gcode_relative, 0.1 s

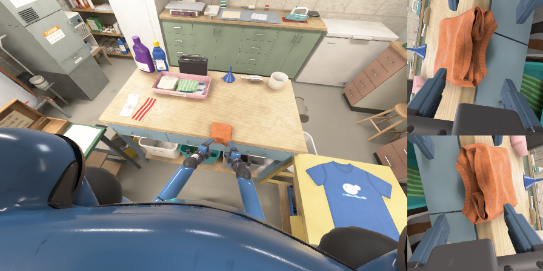R 513 -57 13, 82 38 -43, 46 0 89, 80. L 512 54 14, 82 -37 -43, -46 0 -89, 80. Base. Camera 98 15 803, 52 11 -85, 21 -98 0

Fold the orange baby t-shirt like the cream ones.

T1 G91 G1 X4.0 Y-0.2 Z0.3
T2 G91 G1 X3.2 Y0.7 Z-0.6 A-0.4 B-0.5 C0.0 S80.3
